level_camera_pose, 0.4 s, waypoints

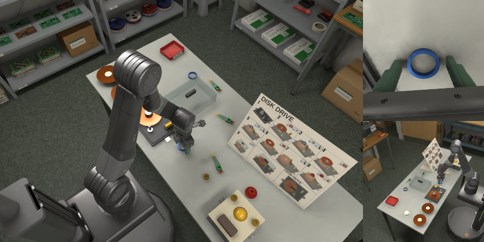R 16 1084 540, 0 100 0, 46 0 -89, 71. Base. Camera 1100, 1 85 53, 100 -1 0
R504771385500600500546500411071 B500500500

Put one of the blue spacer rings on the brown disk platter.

R504770385499600500547500412038
